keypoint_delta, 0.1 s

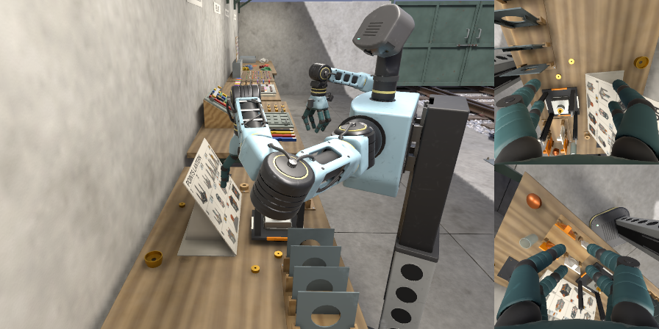R 280 380 1289, 0 100 0, 63 0 -78, 29, tips 19 -23 131, 19 22 131, -19 22 131, -19 -22 131. L -3 380 784, 1 100 0, -99 1 13, 102, tips 19 59 131, 19 -59 131, -19 -59 131, -19 59 132. Base. Camera 676, 0 39 92, 100 0 0

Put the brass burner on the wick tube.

R500500499503500498497500505t500500500i500500500m500500500r500500500 L500500499504500500495500502i500500500m500500500r500500500 B495527437
